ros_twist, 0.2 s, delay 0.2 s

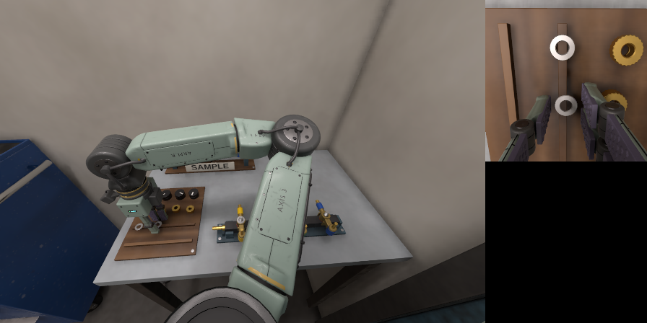R 554 142 23, 0 1 -100, 97 -23 0, 29. Base. Camera 237 -26 467, 73 -23 -64, -30 -95 0

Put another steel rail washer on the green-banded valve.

twist: {linear: {x: 0.000, y: 0.000, z: 0.000}, angular: {x: 0.00, y: 0.00, z: 0.00}}
gripper: {position: 0.018}
cmd_vel: {linear: {x: 0.000, y: 0.000}, angular: {z: 0.00}}
